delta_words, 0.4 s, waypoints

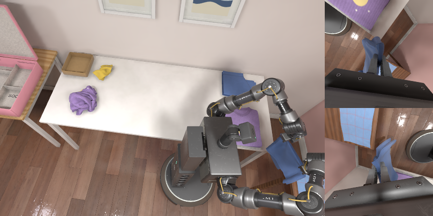R 899 1222 271, 24 97 7, -93 25 -28, 10. L 842 1222 461, 25 97 8, 92 -26 28, 10. Base. Camera 2344, 3 88 48, 100 -4 0

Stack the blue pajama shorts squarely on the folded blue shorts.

R right 0 tipaway 0 close 4 L right 1 away 2 close 4 B535503612
